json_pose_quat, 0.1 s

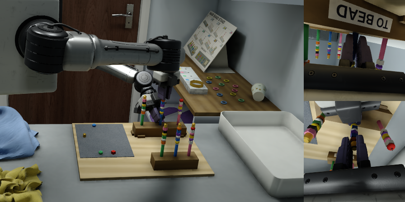R 566 114 182, 0 0 -100, 98 22 0, 11. L 564 126 77, 13 -80 -59, 99 17 0, 10. Base. Camera -179 -1295 831, 41 82 -39, 91 -40 11
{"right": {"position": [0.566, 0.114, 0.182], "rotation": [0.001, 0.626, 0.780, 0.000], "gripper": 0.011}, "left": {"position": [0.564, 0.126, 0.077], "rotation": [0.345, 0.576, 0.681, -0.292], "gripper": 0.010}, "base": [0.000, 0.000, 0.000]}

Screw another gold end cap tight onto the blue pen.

{"right": {"position": [0.566, 0.113, 0.181], "rotation": [0.001, 0.669, 0.743, 0.000], "gripper": 0.026}, "left": {"position": [0.564, 0.126, 0.078], "rotation": [0.347, 0.576, 0.680, -0.293], "gripper": 0.005}}
